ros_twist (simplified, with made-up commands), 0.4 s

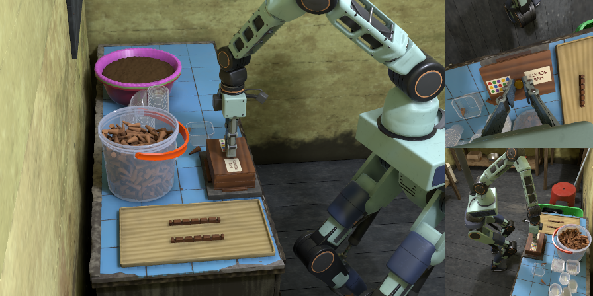R 356 -322 99, 0 0 -100, 35 94 0, 20. Base. Camera 1174 1014 1109, -43 -72 -54, -87 49 3

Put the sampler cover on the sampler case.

twist: {linear: {x: 0.000, y: 0.001, z: 0.003}, angular: {x: 0.00, y: 0.00, z: 0.00}}
gripper: {position: 0.040}
cmd_vel: {linear: {x: 0.000, y: 0.000}, angular: {z: 0.000}}
